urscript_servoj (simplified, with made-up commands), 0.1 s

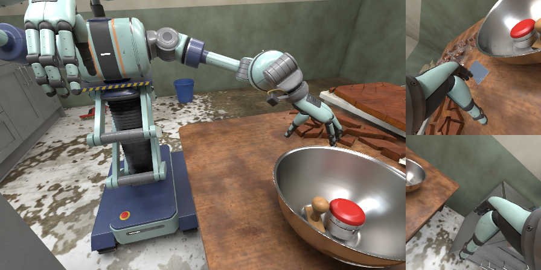R joints 115 11 -85 88 -102 92 -103, 547 53 924, 0 0 -100, 100 0 0, 96, tips 15 -12 123, 21 106 124, 4 106 125, -13 107 122. L joints 41 65 -28 94 32 -97 54, 526 577 689, -16 15 -98, -64 -77 -1, 96, tips 15 12 123, 21 -106 124, 4 -106 126, -13 -107 122. Torso joints 120. Camera 927 190 1007, -84 16 -53, 21 98 -5
right: servoj([2.0099, 0.1856, -1.4846, 1.5378, -1.7884, 1.6089, -1.8028])
right: rq_move(0)
right: set_thumb([0.015, -0.012, 0.123])
right: set_index([0.021, 0.106, 0.124])
right: set_middle([0.004, 0.106, 0.125])
right: set_ring([-0.013, 0.107, 0.122])
left: servoj([0.7174, 1.1287, -0.4869, 1.6453, 0.5560, -1.6965, 0.9392])
left: rq_move(0)
left: set_thumb([0.015, 0.012, 0.123])
left: set_index([0.021, -0.106, 0.124])
left: set_middle([0.004, -0.106, 0.126])
left: set_ring([-0.013, -0.107, 0.122])
set_torso([0.120])

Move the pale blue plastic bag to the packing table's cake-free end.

left: servoj([0.6972, 1.1279, -0.4870, 1.6447, 0.5523, -1.6784, 0.9502])
left: set_middle([0.004, -0.105, 0.126])
